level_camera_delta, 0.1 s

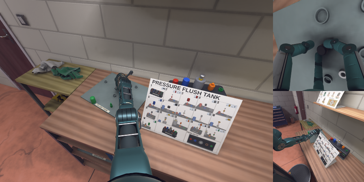R -117 632 697, -13 87 48, 24 50 -83, 26, tips 0 -20 152, 19 11 153, -19 11 153. Base. Camera 667, 0 70 71, 100 0 0

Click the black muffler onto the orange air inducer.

R500500500500500500480t500509496i487492493m513493493 B500500500
